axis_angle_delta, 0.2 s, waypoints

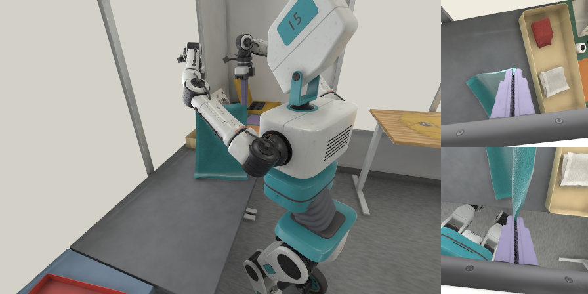R 399 -59 398, -1 1 -100, 44 -90 -1, 3. L 628 72 396, 31 -12 -94, 38 -90 23, 3. Base. Camera -271 631 676, 69 -54 -47, -64 -77 -6

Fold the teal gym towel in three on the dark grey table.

right position: 1.0 -1.9 2.9; rotation: 0.74 -0.37 -0.56 0.1; gripper: 0.0
left position: 1.0 -1.9 3.0; rotation: -0.03 -1.00 0.08 6.6; gripper: 0.0
base: 0.0 0.0 0.0
